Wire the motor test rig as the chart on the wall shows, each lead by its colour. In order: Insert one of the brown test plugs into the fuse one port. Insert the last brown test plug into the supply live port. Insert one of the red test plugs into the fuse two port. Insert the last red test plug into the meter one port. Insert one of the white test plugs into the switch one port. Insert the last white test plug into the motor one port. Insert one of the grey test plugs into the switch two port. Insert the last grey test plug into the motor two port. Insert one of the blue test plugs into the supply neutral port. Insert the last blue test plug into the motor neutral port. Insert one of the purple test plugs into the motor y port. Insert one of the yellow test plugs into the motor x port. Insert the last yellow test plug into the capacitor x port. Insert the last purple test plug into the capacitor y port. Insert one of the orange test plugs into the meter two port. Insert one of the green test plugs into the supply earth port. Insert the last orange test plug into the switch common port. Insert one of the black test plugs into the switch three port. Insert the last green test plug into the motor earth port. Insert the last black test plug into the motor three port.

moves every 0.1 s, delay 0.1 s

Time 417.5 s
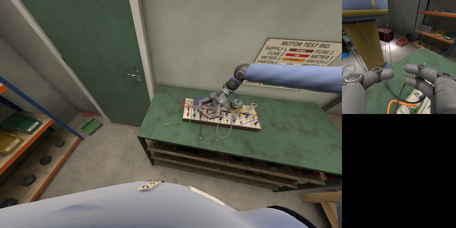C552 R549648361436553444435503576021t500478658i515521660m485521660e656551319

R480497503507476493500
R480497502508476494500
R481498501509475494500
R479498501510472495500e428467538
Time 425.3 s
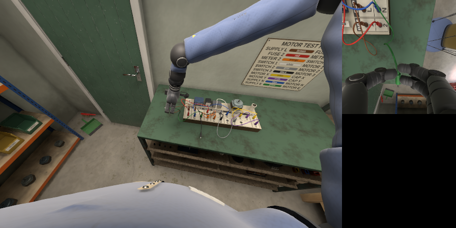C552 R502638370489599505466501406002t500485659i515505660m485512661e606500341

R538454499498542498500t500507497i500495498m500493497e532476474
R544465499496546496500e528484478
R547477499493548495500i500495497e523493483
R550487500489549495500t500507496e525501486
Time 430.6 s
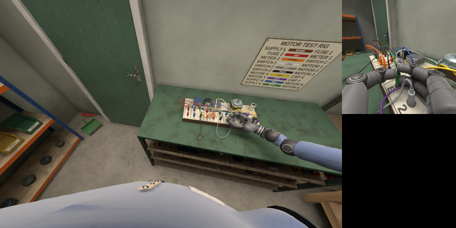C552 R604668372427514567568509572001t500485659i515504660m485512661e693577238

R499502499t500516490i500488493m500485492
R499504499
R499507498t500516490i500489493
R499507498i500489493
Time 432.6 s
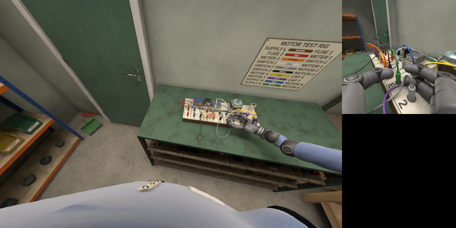C552 R605670372427514567568510572022t500477659i515521660m485522660e693578237

hold
R497499500502499498500t500506500i500496500m500498501
R495499501503499496500i500495500m500496501
R494499502504499495500i500495500e499499508
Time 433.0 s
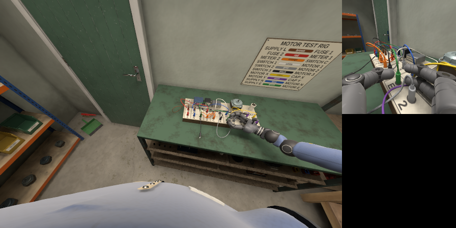C552 R604670372427515567568506573016t500482659i515519660m485522660e693578238

R494499502504499495500t500503500i500495500m500495500
R495499501t500502500i500495500m500495500
R497498500501500499500t500497500i500495500m500495500
Rt500497500i500495500m500495500
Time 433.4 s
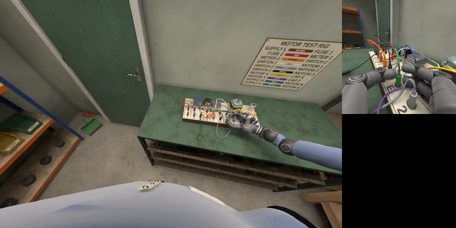C552 R603670373427516567567500574009t500484659i515513660m485517660e693577240

R499499499i500495500m500494500
Ri500495500m500494500
Ri500495500m500500499
Ri500495500
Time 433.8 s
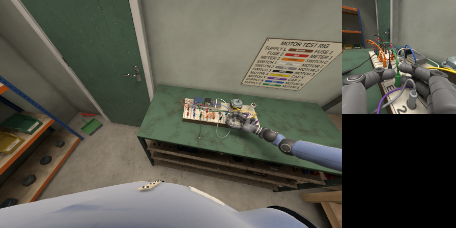C552 R603670373427516567568500574007t500481659i515508661m485513661e693577240

Rt500504498i500497498m500496497
R498499499t500512494i500492494m500489495
R499500499t500518489i500487490m500483491
R499502498t500519488i500485490m500482490
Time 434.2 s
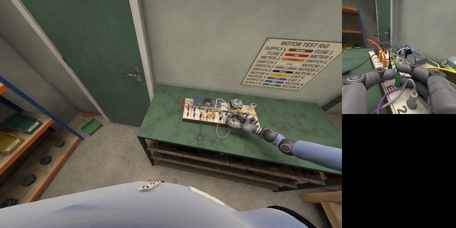C552 R603671373427516567567500574001t500485657i515504658m485513659e693577240

R499504498t500518489
R499505499i500487492m500482491
R498506499
hold
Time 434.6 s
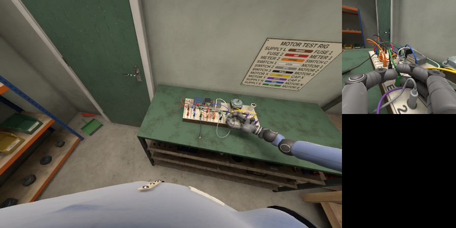C552 R603671373427516567567500574000t500486657i515503658m485513659e693578241

R498505498m500481491
R499505497
R500506497
R500506498
R500506499
R499506499
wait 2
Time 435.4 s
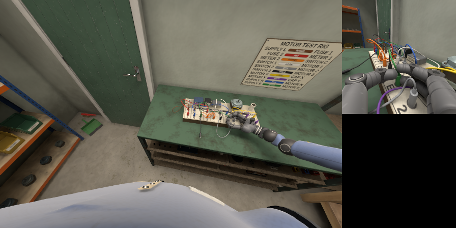C552 R603671373427516567567500574000t500485657i515503658m485512660e693577241

R498502498t500516490i500489493m500483491
R498500498t500507496i500500498m500493496
R499499498t500496501i500512501m500504499
Rt500493502i500516502m500508500
R500499497t500492502i500516501m500508500
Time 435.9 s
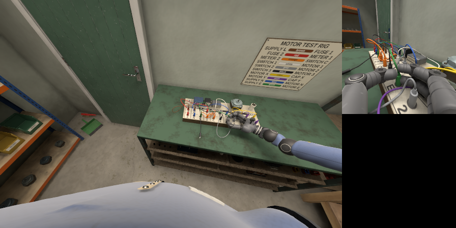C552 R603671373427516567567500574006t500484657i515510659m485515660e693577239

Rt500493502i500510501m500507501
R500498498t500498500i500503500m500505500
hold
Rm500499500
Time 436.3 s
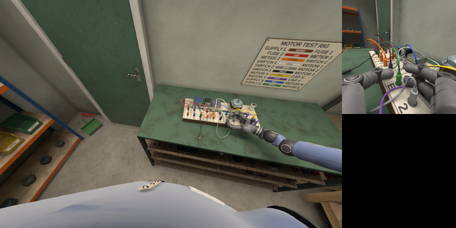C552 R603671372427516567568500574023t500477659i515522660m485522660e693577239

R499498500
hold
hold
Rm500499500
R499497498
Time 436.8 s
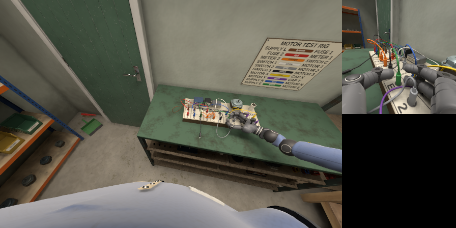C552 R603671372427516567568500574021t500478658i515521660m485521660e693577239

R500494498
R504487494
R509477489
R509469484498498497500
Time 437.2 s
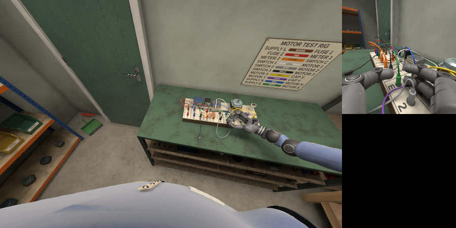C552 R605665369427516567568500574021t500478659i515521660m485521660e694574233

R503465480493494491500
R496467482491489487500
R489476488490483485500
R484484493489479484500
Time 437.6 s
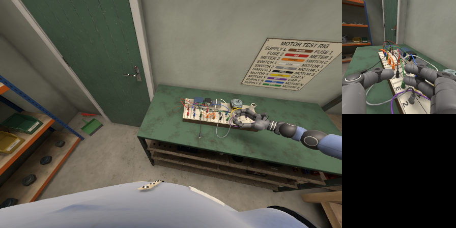C552 R605653362423535553556499583021t500478659i515521660m485521660e696563224

R483486496490477483500
R484489497493473482500
R485490498495469482500
R485491498495468482500
